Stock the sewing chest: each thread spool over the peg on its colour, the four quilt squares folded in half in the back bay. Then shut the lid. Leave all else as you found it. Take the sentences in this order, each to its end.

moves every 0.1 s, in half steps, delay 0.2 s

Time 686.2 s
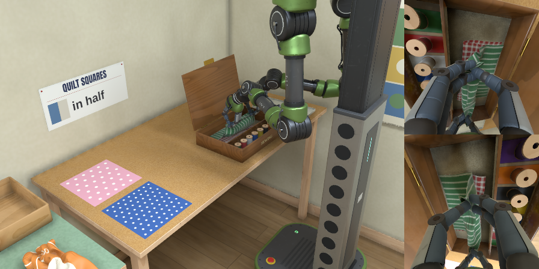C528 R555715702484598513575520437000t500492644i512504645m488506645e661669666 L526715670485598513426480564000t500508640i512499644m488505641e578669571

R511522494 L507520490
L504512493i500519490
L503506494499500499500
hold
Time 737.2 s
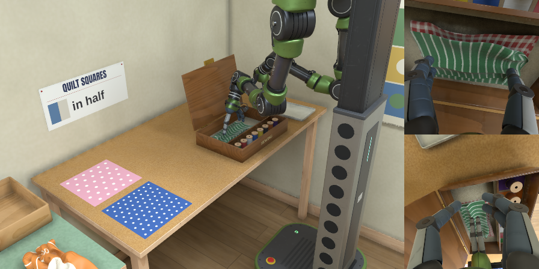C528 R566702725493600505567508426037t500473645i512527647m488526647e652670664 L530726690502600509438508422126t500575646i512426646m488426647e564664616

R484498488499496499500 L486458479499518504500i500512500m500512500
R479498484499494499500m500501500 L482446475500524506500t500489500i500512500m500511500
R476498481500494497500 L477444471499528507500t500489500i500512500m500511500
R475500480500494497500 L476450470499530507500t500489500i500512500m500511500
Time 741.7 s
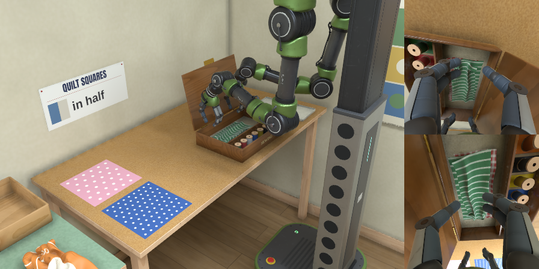C528 R533706700500600500576500435040t500471645i512528647m488528647e629669672 L502706664501600502420500560039t500529646i512473646m488473647e570670588

B500520500
L497500495500500500500 B500527500
B500533500
R498498496 L498500496 B500539500
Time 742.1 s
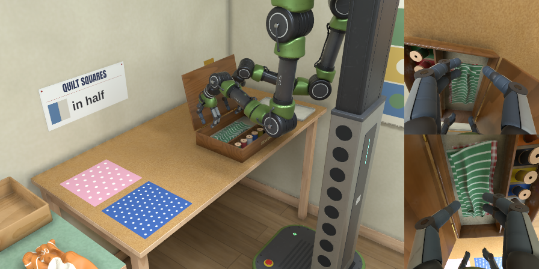C528 R529706695500600500576500435040t500471645i512528647m488528647e626669668 L498706660501600502420500560039t500529646i512473646m488473647e567670584

B500544500
B500549500
B500554500
B500558500
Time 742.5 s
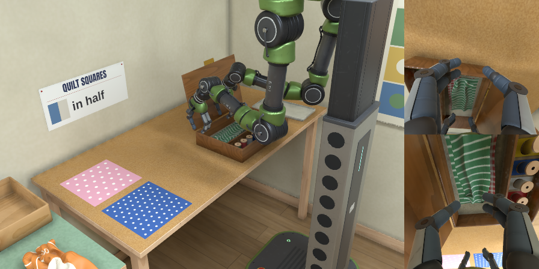C528 R518706681500600500576500435040t500471645i512528647m488528647e616669656 L487706646501600501420500560039t500529646i512473646m488473647e556670572

B500561500
B500564500
B500567500
B500568500
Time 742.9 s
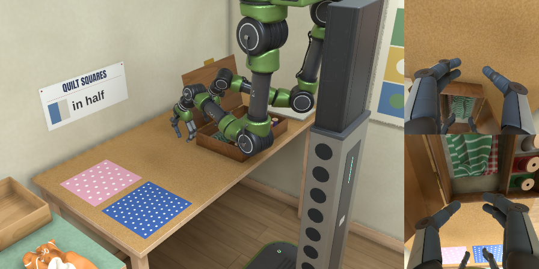C528 R501706662500600500576500435040t500471645i512528647m488528647e600669637 L470706626501600502420500560039t500529646i512473646m488473647e540670553

B499568500
B499569500
B500568501
B501567501
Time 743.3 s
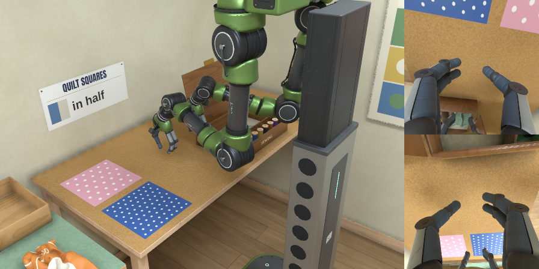C528 R482706639500600500576500435040t500471645i512528647m488528647e581669614 L451707603501600502420500560039t500529646i512473646m488473647e521670530

B500565500
B500562499
B500559500
B500555501
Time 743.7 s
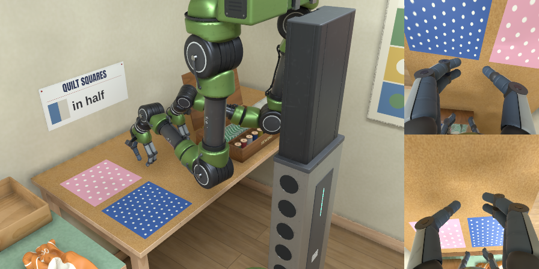C528 R463706617500600500576500435040t500471645i512528647m488528647e562669592 L432707581501600502420500560039t500529646i512473646m488473647e502670508

B500551500
B500545500
L504498501 B500540500
B500534500
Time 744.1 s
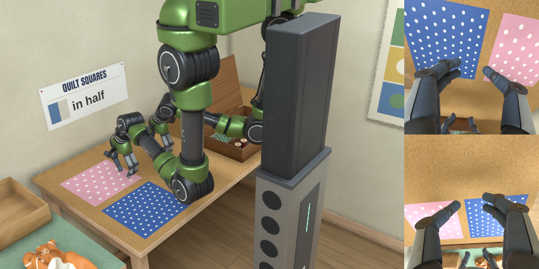C528 R448706598500600500576500435040t500471645i512528647m488528647e546669573 L417706563501600502420500560039t500529646i512473646m488473647e487670489

B500529500
B500522500
B500515500
B500508500
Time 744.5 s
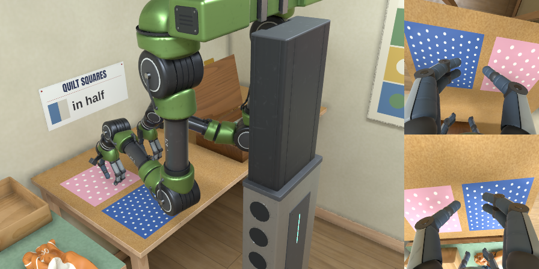C528 R439706588500600500576500436040t500471645i512528647m488528647e536669561 L408706552501600502420500560039t500529646i512473646m488473647e477670477

hold
hold
hold
hold
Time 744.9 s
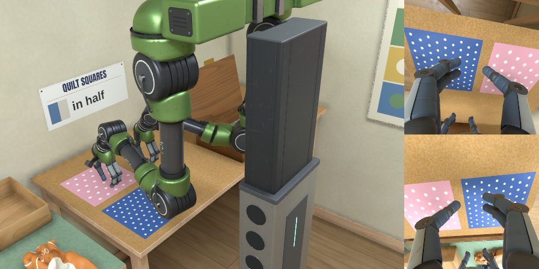C528 R437706585500600500576500436040t500471645i512528647m488528647e533669558 L406706550501600502420500560039t500529646i512473646m488473647e474670474

hold
hold
R499508499 L499508499
R497522497 L499520499
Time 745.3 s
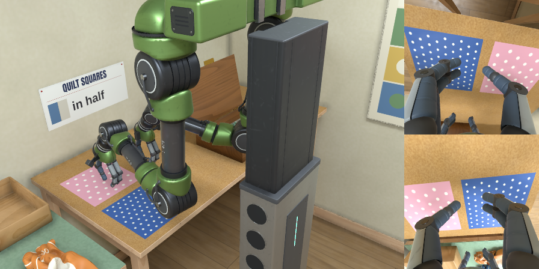C528 R437706586500600500576500435040t500471645i512528647m488528647e533669558 L406706550501600502420500560039t500529646i512473646m488473647e474670474

R494538497 L496538499
R490552496 L493550499499500501500
R486560495 L491558498
R486562495 L490560496500498503500
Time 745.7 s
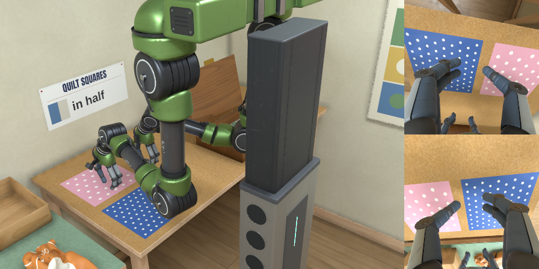C528 R436710585500600500576500436040t500471645i512528647m488528647e533669558 L405710550501600502420500560039t500529646i512473646m488473647e474670474

R488554495501500501500 L491554498
R491542498 L494542497
R494526497 L497526500499500501500
hold
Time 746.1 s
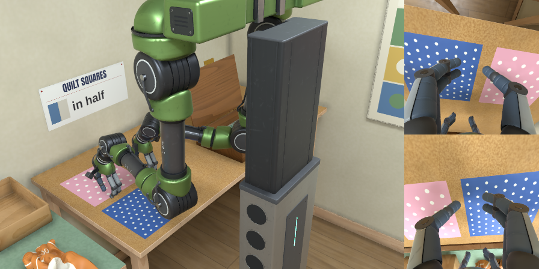C528 R433720585500600500576500435040t500471645i512528647m488528647e532669558 L404720549500600501419499559039t500529646i512473646m488473647e475670473

hold
L501500499
hold
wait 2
R503498500
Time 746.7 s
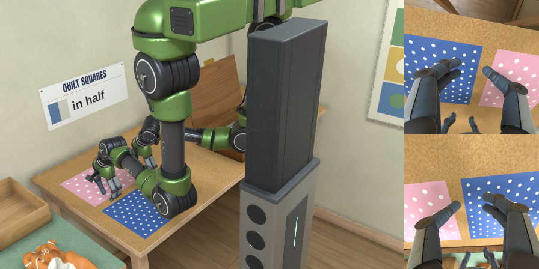C528 R433722585500600501576501435040t500471645i512528647m488528647e532669558 L403722549500600501419499559039t500529646i512473646m488473647e474670474

L501498501
hold
R503498500
hold
L503498500
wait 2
R501506501 L500504500
R503512503 L500512500500502500500
R503524503499500499500 L499522501499502499500
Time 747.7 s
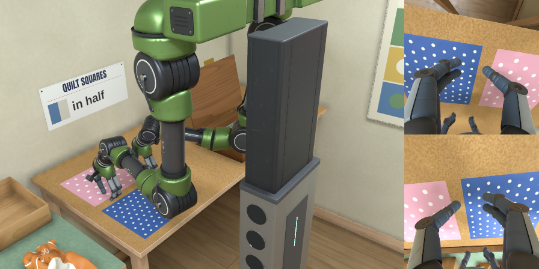C528 R433722585499600501576501435040t500471645i512528647m488528647e532669558 L403722550499600501419499559039t500529646i512473646m488473647e474670474

R503530503 L499532501499504499500
R503538503497500497500 L499536501499504499500
R502538504 L500540500499504499500
R503540503 L501538501
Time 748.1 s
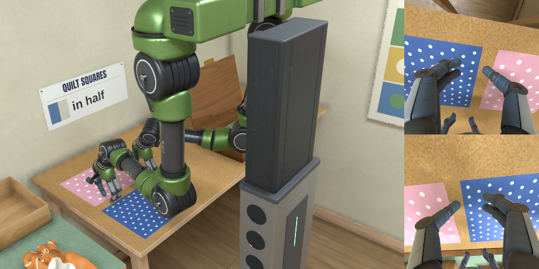C528 R433726585500600500576500435040t500471645i512528647m488528647e532669558 L403726550500600500420500560039t500529646i512473646m488473647e474670474

R503540503499500499500 L501540501500502497500
R503540500 L503538500
R503538500 L501538499
R501534499 L501532499
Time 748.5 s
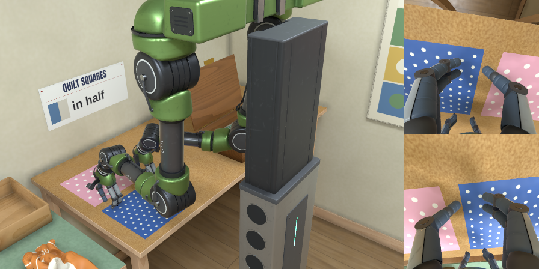C528 R433733586501600499576498436040t500471645i512528647m488528647e531669559 L403732550501600499421502561039t500529646i512473646m488473647e473670475

R501526499 L501526499
R503516500 L501516499
hold
R503510500t500500501
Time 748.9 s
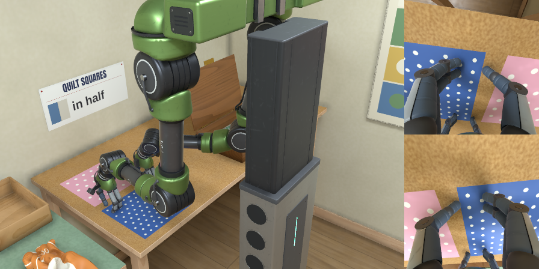C528 R433737586501600499576498436040t500471645i512528647m488528647e530668559 L402737550501600500421501562038t500528645i512473646m488473647e472670476

Li500499500m500499500
hold
Rt500499501
R506510497t500504500i500495500m500495500 L506508497t500496500i500504500m500504500
R507510495 L507508495
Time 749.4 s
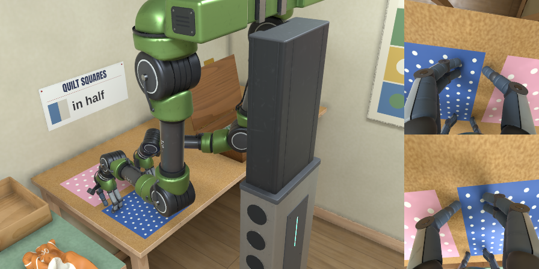C528 R433737586501600499576499436039t500472645i512528647m488529647e530668559 L402737550501600500421501562038t500528645i512473646m488472646e472670476

R510510492t500505500 L510508492
R512510492i500494500m500494500 L511510491i500505500m500505500
R514512491i500494500 L512510489t500495500i500504500
R515512489t500501500i500495500m500494500 L514510488t500499500i500504500m500505500
R515512489i500494500m500494500 L514510488t500499500i500504500m500505500
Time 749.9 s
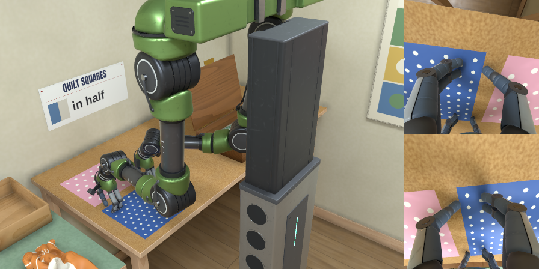C528 R433737586500600499576499436037t500471646i512524647m488527647e530668559 L403737550501600500421500562036t500529646i512477646m488474647e473670475

R514512491i500494500m500494500 L514510488i500504500m500505500
R514512491t500502500i500495500m500494500 L512510489t500499499i500504500m500505500
R514512491t500502500i500494500m500494500 L512510489497500497500t500499499i500504500m500505500
R514512491t500502499i500494500m500494500 L512510489t500499499i500504500m500505500
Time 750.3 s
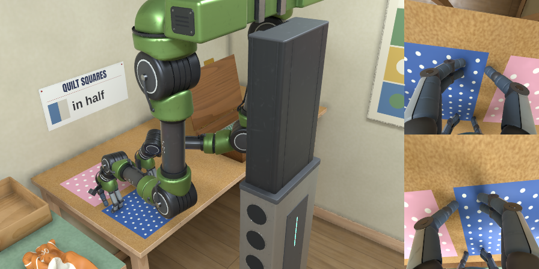C528 R434737585500600499576500436036t500467646i512518647m488521647e532669558 L404737549500600501421500562036t500533646i512481646m488479647e474670474

R514512491t500502499i500494500m500494500 L512508489t500499500i500504500m500504500
R512512492t500502499i500494500m500494500 L512508489t500499500i500504500m500504500
R511510491t500501500i500495500m500494500 L512508489t500499500m500504500
R510510492t500501500i500495500m500494500 Lt500499500i500503501m500504501
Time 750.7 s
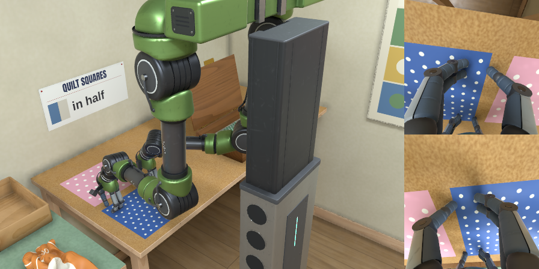C528 R436737584500600499576499436032t500464646i512512647m488515647e533669558 L405737548500600500421500562034t500537645i512487646m488484646e475670473

Rt500501500i500495500m500494500 Lt500499500i500503501m500504501
Rt500501500i500495500m500494500 Lt500499500i500503501m500504501
Ri500495500m500500499 Li500504500m500504500
Rt500501500i500494500m500501500 Lt500499500i500504500m500505500
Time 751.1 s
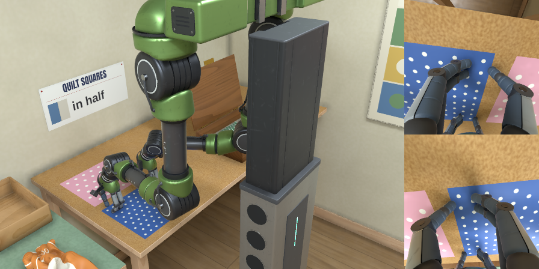C528 R437737583501600499576499436030t500462646i512507647m488511647e534669558 L406737548501600500421500562031t500539646i512492646m488489646e475670472

Rt500506499i500496498m500496498 Lt500499500i500504500
Rt500519496i500487494m500486495 Lt500499500i500504500m500502500
Rt500530491i500480489m500478490 Li500505500m500499500
Rt500532489i500479488m500478489 Lt500496500i500502499m500503499
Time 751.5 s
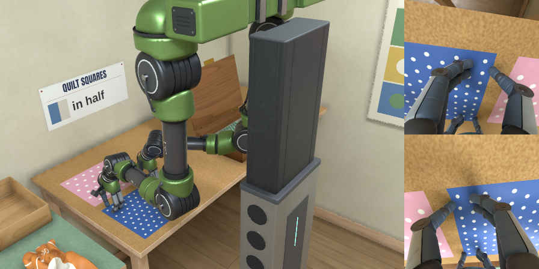C528 R437737583501600499576499435026t500463645i512504646m488508646e534669558 L407737547501600500421501562029t500540645i512495646m488492647e476670472

Rt500523491i500483492m500483492 Lt500486498i500510496m500510496
Rt500515494i500488494m500487495 Lt500474493i500518490m500518491
Rt500491506i500511507m500512508 Lt500467489i500525486m500522488
Rt500494506i500511506m500510507 Lt500473490i500519490m500518491
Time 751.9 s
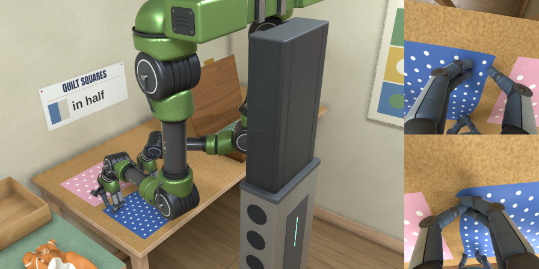C528 R437738583501600499576498436000t500485640i512489640m488490639e534669558 L406737548501600499421501562019t500534645i512498645m488498644e475670472

R501498499t500495505 L501498499t500484494i500512495m500513495
Rt500498503
R503504500t500500502 Lt500485494m500511495
Rt500501502 Lt500483493m500510494
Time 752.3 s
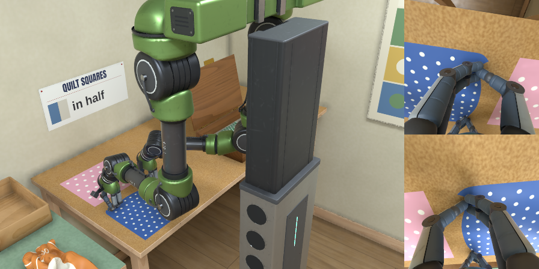C528 R437737583501600499576498435000t500485644i512497645m488497645e534669558 L406738547501600499421502562000t500516640i512512640m488511640e475670472

Rt500502501
Rt500503501
Rt500503501 L503498500
Rt500504501 Lt500506504i500488506m500488506
Rt500505500 Lt500504504
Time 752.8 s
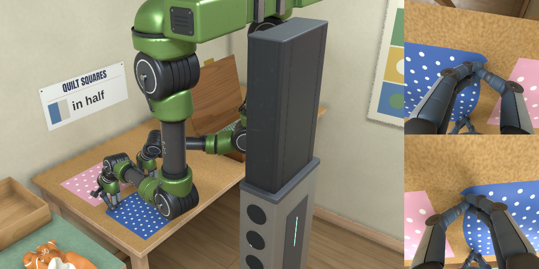C528 R436737583501600499576499435000t500487645i512500646m488499646e534669558 L406738547502600499421502562000t500515641i512512640m488512640e475670472

Rt500506499 Lt500503504
Rt500507499 Lt500501503
Rt500507499 Lt500499502
R507510495t500507497i500500499m500500498 Lt500498501
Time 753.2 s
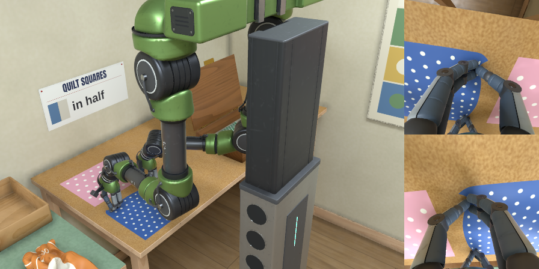C528 R436737583500600499576499436000t500489646i512500646m488500647e534669558 L406737547501600499421501562000t500516644i512503645m488502645e475670472

Lt500497501
Rt500513493i500495496m500495496 Lt500497501
Rt500530481i500476486m500476487 Lt500496501
Rm500476487 Lt500495500
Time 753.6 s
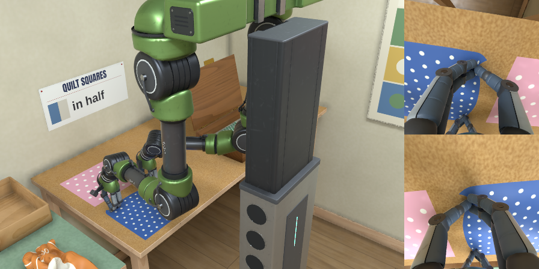C528 R436737583500600499576499436000t500492645i512501646m488501646e534669558 L406737548501600500421501562000t500513645i512500646m488500646e475670472

Rt500525484 Lt500494500
Ri500481489 Lt500493499
Rm500481489 Lt500493499
Rt500521486 Lt500492498
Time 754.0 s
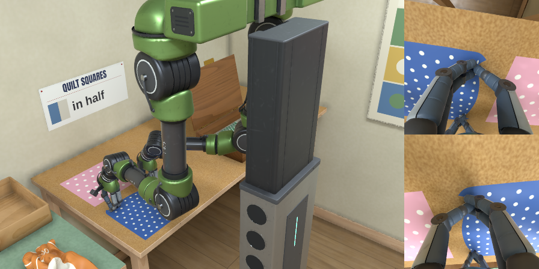C528 R437738582501600499576498436000t500499642i512495643m488496644e534669558 L406737548501600500421500562000t500512647i512500646m488500646e475670472

Lt500492499
Lt500492499
Lt500492499m500501500
Lt500485493i500509496m500509496
Lt500474484i500518490m500518490
Lt500468477i500524485m500524485
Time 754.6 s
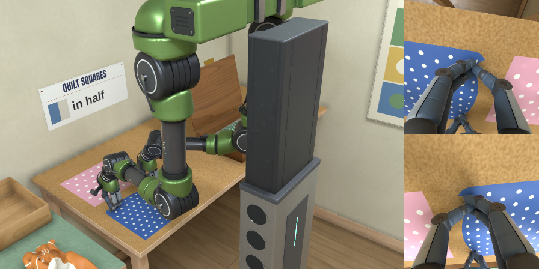C528 R437738582501600498576498436000t500499642i512495644m488496644e534669558 L405737548500600500421500562000t500508648i512499647m488499647e475670472

Lt500470479
Lt500472481
Lt500477485i500518489m500518489
Lt500482488i500515491
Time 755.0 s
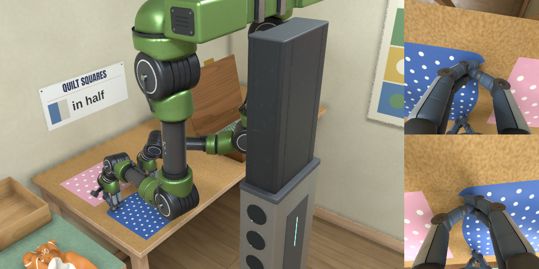C528 R437738582501600498576498436000t500499642i512495644m488496644e534669558 L406738547501600499421502562000t500497641i512506643m488506643e475670472

hold
Lt500510505i500488504m500489504
Lt500510505
Lt500481486i500515490m500515490
Li500518490m500518490
hold
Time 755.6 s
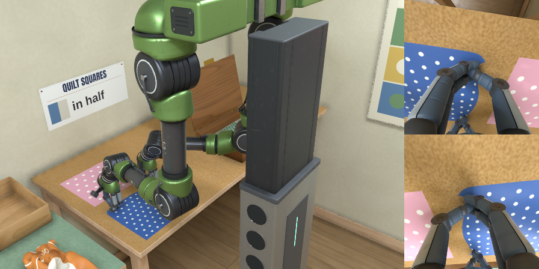C528 R437738582501600498576498436000t500499642i512495644m488496644e534669558 L406738547502600499421502562000t500497641i512504643m488505643e475670472

hold
Lt500511505i500489504m500489504
Li500488504
Lt500491495i500506497m500506497
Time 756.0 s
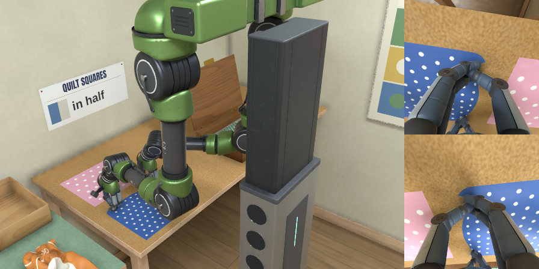C528 R437738582501600498576498436000t500499642i512495644m488496644e534669558 L406738547502600499421502562000t500495640i512507642m488507643e475670472

Rt500519488i500485491m500484490 Lt500494496i500506498m500506498
R501500501t500503496i500501498m500500497 L500496500t500507501i500492502m500492502
R501496501t500481503i500524503m500517502 L500492500t500526505i500477504m500477504
R501492501t500472504i500529503m500531503 L501488499t500532505i500464504m500464504
R500486500t500472505m500528503 L501486499
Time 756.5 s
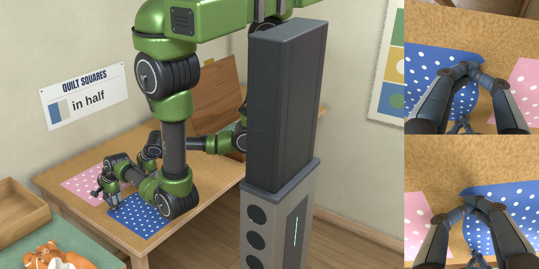C528 R437738583501600498576498436000t500497641i512497643m488498644e534669558 L406738547502600499421502562000t500498640i512505642m488505642e475670472

R501486499t500482502i500524501m500523501 L503484497t500528506
R500486500t500491500i500513500m500511500 L503484500t500512501
R500484500t500497500i500507500m500505500 L503484500499500501500t500505500
R499484501i500501500 L501484501
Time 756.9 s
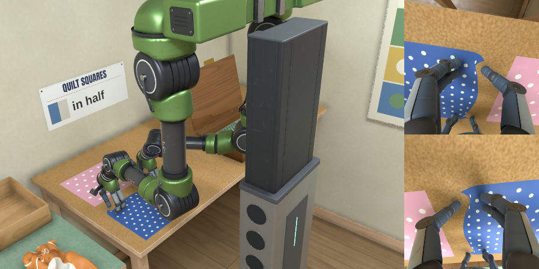C528 R437736583501600499576498436041t500470646i512527647m488528646e534669558 L406736547502600499421502562038t500528646i512472647m488472647e476670472

R499484501 L499482501
R501486501 L499482501
R501484501 L500482500
R500484500 L500484500
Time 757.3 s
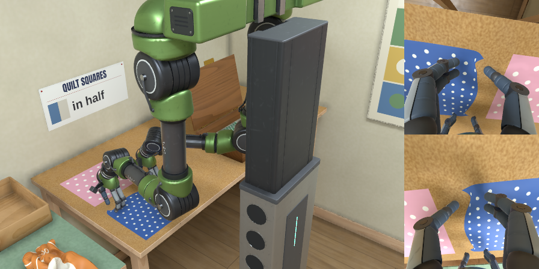C528 R436734583501600499576498436045t500468646i512531646m488530646e534669558 L406733548501600499421502562044t500531646i512470647m488470647e476670472

R499484501 L499484501
R499486501 L499484501
R499488501 L499486501
L500490500
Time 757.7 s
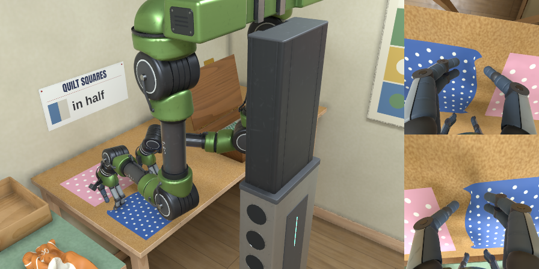C528 R436731583501600499576498436045t500468646i512531646m488530646e534669558 L406731548501600499421501562044t500531646i512470647m488470647e476670472

R500494500
hold
hold
hold
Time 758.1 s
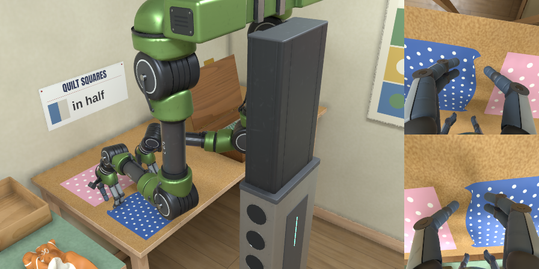C528 R436730584501600499576498436045t500468646i512531646m488530646e534669558 L405729548501600499421502562044t500531646i512470647m488470647e475670472

R510496492499500499500 L510496495
R518494484497500497500 L521494489499500499500
R531492471497500494500 L534490480497500494500
R539490463495500493500 L545490471495498493500
R544490457494500492500 L552490466494498492500
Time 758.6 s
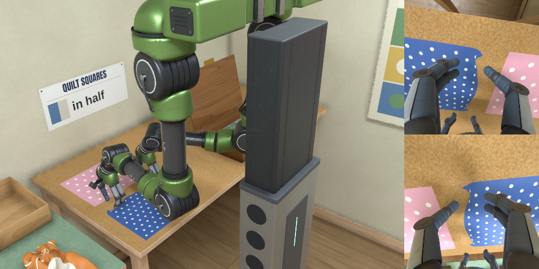C528 R437730582502600498576497436045t500468646i512531646m488530646e534669558 L407729547501600498421502562044t500531646i512470647m488470647e476670472

R546492455494500492500 L555492463494498492500
R546494455494500492500 L555494463491498492500
R547498454494500492500 L555498463491498492500
R548500452491500492500 L556500462493498493500
